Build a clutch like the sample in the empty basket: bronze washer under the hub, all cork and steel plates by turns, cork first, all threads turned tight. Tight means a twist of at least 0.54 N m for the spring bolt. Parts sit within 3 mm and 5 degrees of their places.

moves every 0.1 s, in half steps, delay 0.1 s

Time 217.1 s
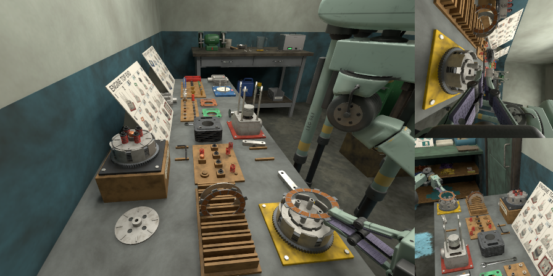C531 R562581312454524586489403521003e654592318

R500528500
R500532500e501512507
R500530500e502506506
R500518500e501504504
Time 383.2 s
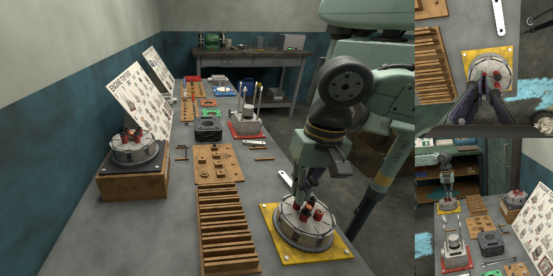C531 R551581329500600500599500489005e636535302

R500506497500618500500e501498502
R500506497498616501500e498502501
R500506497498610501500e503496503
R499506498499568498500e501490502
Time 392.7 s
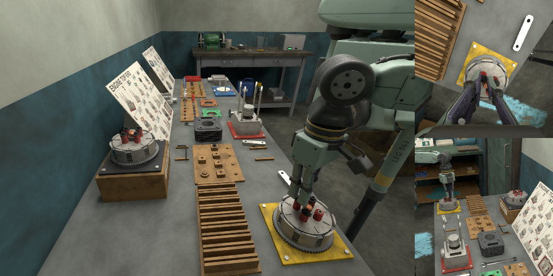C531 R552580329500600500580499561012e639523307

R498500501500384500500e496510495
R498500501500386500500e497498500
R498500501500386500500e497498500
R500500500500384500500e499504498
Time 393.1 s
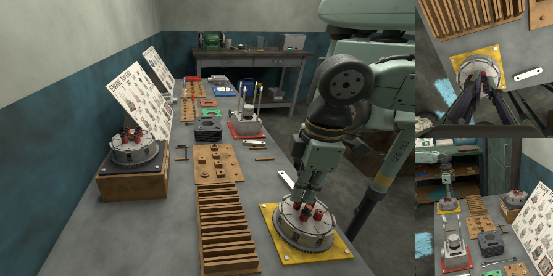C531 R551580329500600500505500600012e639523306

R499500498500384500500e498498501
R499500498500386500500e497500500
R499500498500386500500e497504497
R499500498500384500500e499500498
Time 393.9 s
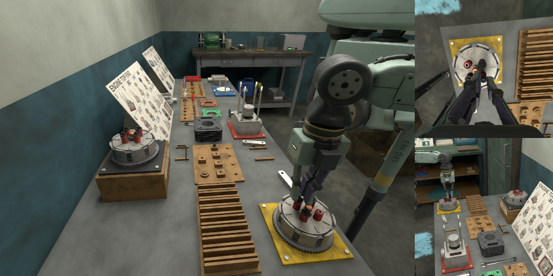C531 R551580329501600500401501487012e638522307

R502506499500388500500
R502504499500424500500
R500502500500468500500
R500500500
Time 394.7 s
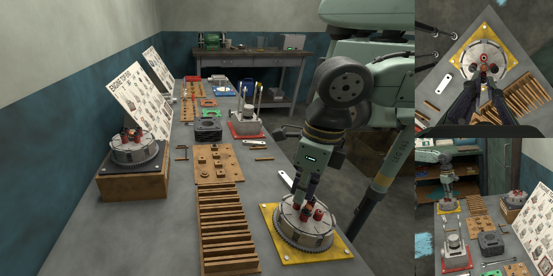C531 R551581328501600500439501421011e639516310

hold
hold
hold
R500500500498504501500
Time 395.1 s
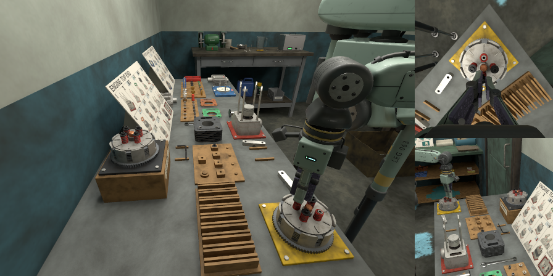C531 R551581328501600500439501421005e639516310

R500500500498540501500
R500498500500584500500
R498498501502608499500
R498500501500616500500e488558474
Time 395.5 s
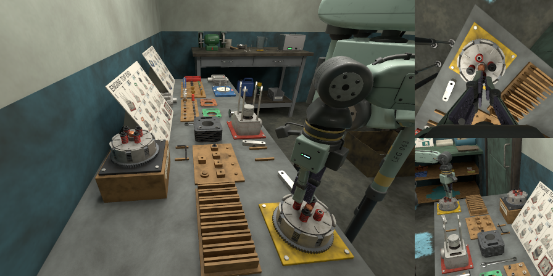C531 R551581328500600500418500443005e639522307

R500500503500618500500
R501498502500616500500
R501500502500618500500e491524492
R501500502500616500500e497502500
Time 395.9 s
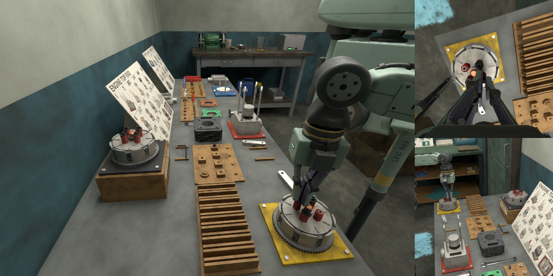C531 R551581329500600500404500527005e636535302

R501500502499616498500e503494500
R501500502500616500500e499506498
R501500502500614500500e500502500
R503500500500616500500e501500502
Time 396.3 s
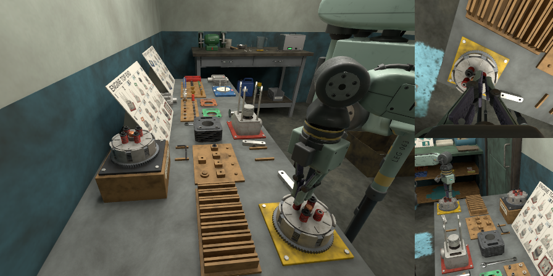C531 R551581329500600500459500591005e636536301

R502500499500614500500e498500501
R502500499500618500500e503494503
R502500499500614500500e500502500
R502500499500616500500e501496502
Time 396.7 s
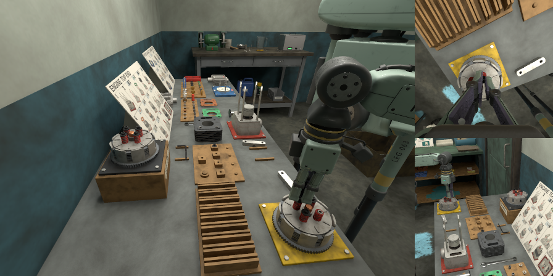C531 R551581329500600500543500590005e636535302

R502500499499614498500e500496500
R502500499500616500500e501498502
R502500499500616500500e501498502
R502500499500616500500e500502500
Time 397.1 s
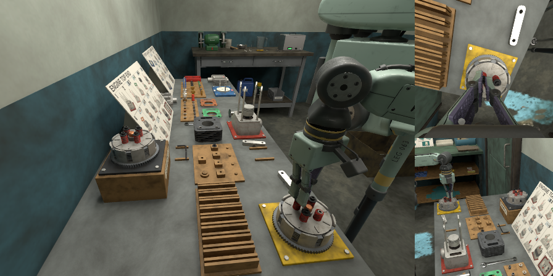C531 R552581329501600500597499525005e636535302

R499500498500616500500e499504498
R499500498500616500500e497508497
R499500498500618500500e500498500
R499500498500614500500e499504498
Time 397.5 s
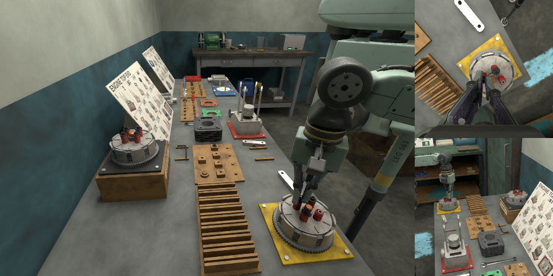C531 R551581328500600500582500442005e636536301

R500500500500576500500
R500500500500530500500
hold
hold
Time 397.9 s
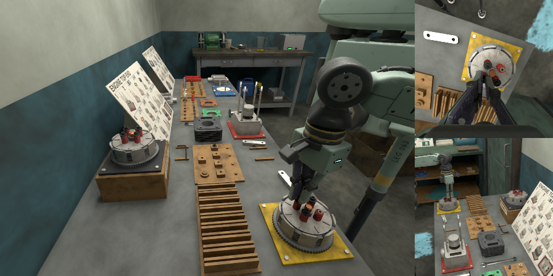C531 R551581328500600500538500407005e636538301

R500500500500500500510
R500500500500500500506
hold
hold
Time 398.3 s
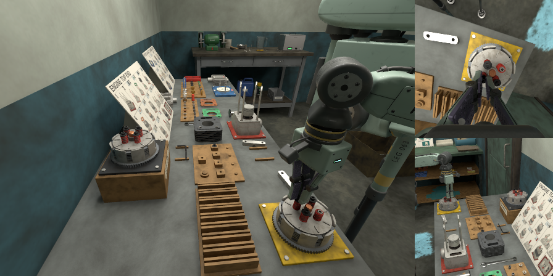C531 R551581328500600500537500407009e636538301

R500498500500482500500
R500494500500438500500e512464511
R501492502500400500500
R501496502500386500500e517440523
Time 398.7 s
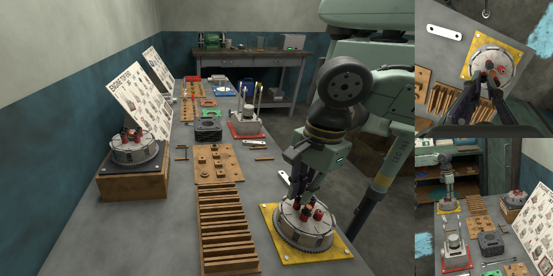C531 R551581328500600500556500417012e636534302

R501500502500386500500e515438527
R501500502500384500500e510466515
R501498502500386500500e504484507
R500500500501384502500e501500502
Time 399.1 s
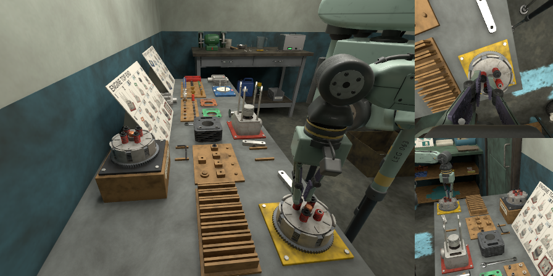C531 R552580329501600500599499489012e639523306

R498500501500382500500e500504497
R498500501500384500500e498496501
R498500501500384500500e500498500
R500500500500384500500e499504498
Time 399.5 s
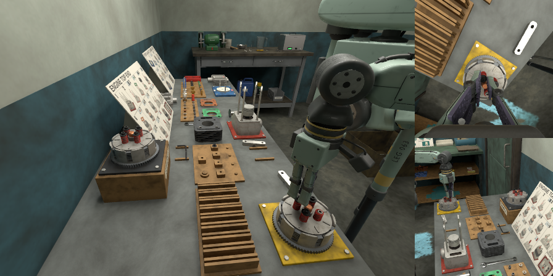C531 R551580329501600500573500568012e639523307

R498500501500384500500e500498500
R498500501500382500500e497500500
R498500501500382500500e499500498
R499500498500382500500e497500500
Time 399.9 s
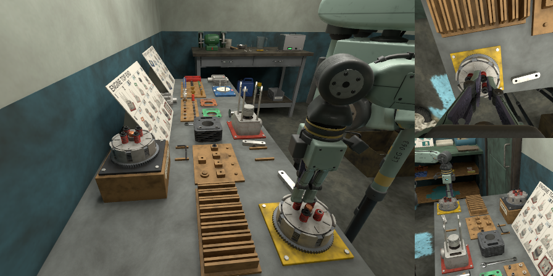C531 R551580329500600500495500600012e639523307

R499500498500384500500e497500500
R499500498500384500500e498498501
R499500498500382500500e499502498
R499500498500382500500e499502498
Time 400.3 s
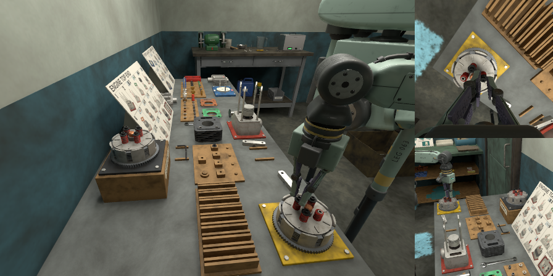C531 R551580329500600500420500560012e638522307

R499500498500386500500e500498500
R502500499500386500500e499506498
R502502499500384500500
R500506500500384500500e502488506
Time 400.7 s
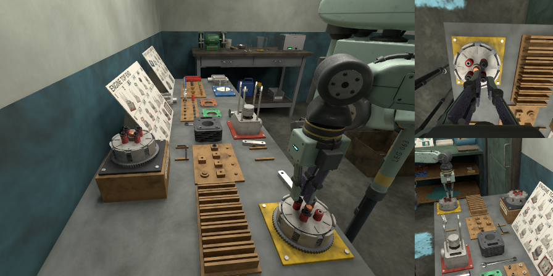C531 R551580328501600500403501477012e638523306

R502506499500402500500e503496503
R499504498500446500500
hold
hold
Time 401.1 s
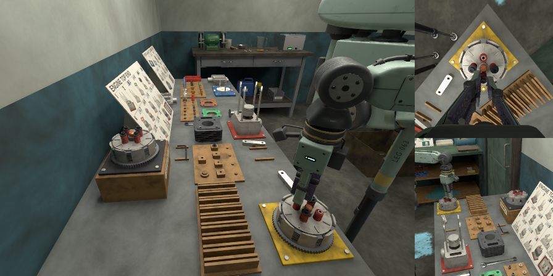C531 R551581328501600500438501421012e639521307

hold
R502500499500500500488
hold
hold
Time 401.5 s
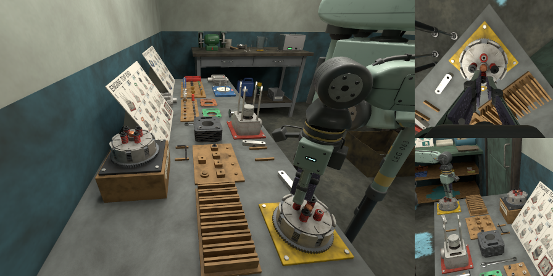C531 R551581328501600500439501421009e639520308

R500500500
hold
hold
R500500500500520500500
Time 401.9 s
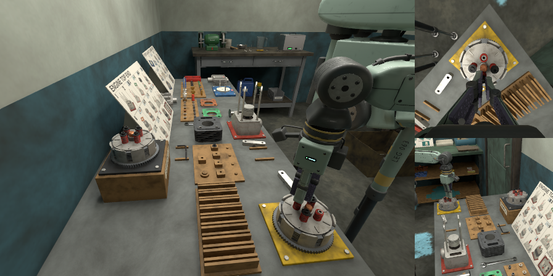C531 R551581328501600500439501421005e639521308

R500498500500564500500
R500498500500598500500
R498500501500612500500e490554477
R500500503500614500500
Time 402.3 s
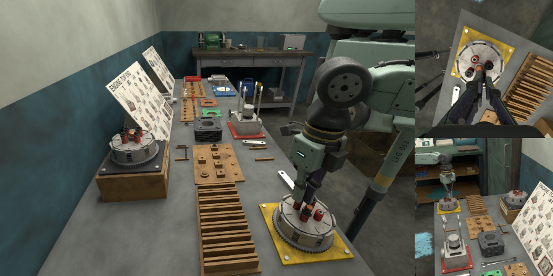C531 R551581328500600500407501463005e638528304

R500500503500616500500e490532488
R500500503500618500500e495516494
R501500502500616500500e499506498
R501500502500614500500e499506498
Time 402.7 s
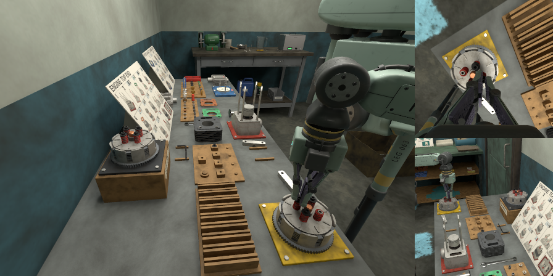C531 R551581329500600500412500547005e636535302

R501500502500616500500e501498502
R503500500500614500500e501500502
R503500500500616500500e503496503
R503500500500614500500e500496503
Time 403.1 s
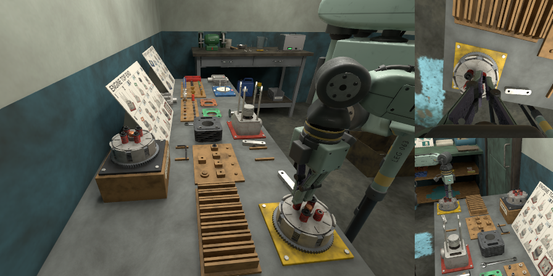C531 R551581329500600500480500598005e636536301

R503500500499616498500e500498500
R502500499499616498500e497506497
R502500499500616500500e500504500
R502500499500614500500e503496503
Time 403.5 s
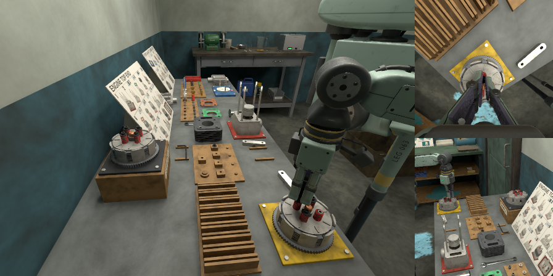C531 R551582329500600500562500578005e636536301

R502500499500616500500e500502500
R502500499500614500500e500494503
R502500499500618500500e501498502
R502500499500616500500e498500501
